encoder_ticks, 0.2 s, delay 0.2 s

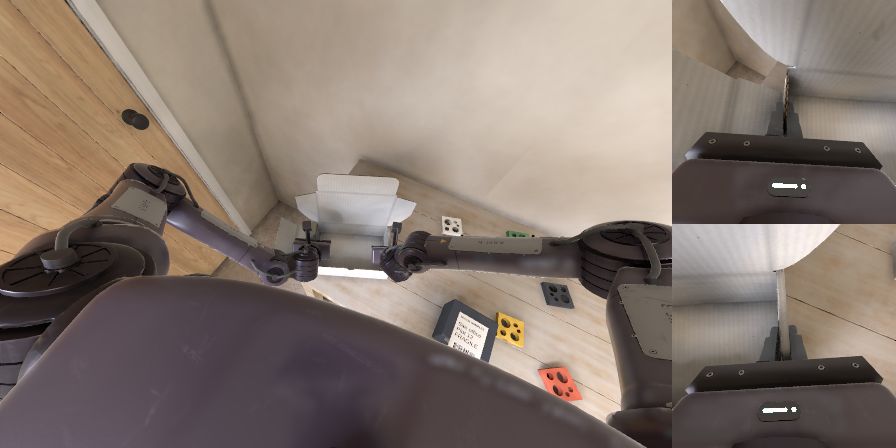R joints 75 19 -125 97 -32 -50 138, 464 -34 811, 58 8 -81, 27 -96 9, 13. L joints 55 48 -126 109 38 -70 92, 420 204 814, 70 19 -69, 26 -96 0, 2. Torso joints 806. Base. Camera 110 22 1501, 48 17 -86, 34 -94 0
2904,2262,624,3156,1682,1474,3614,13,2673,2589,618,3292,2476,1254,3092,2,806,0,0,2048

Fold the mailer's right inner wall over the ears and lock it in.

2883,2244,605,3120,1712,1475,3599,10,2677,2574,598,3274,2494,1264,3091,0,802,0,0,2048
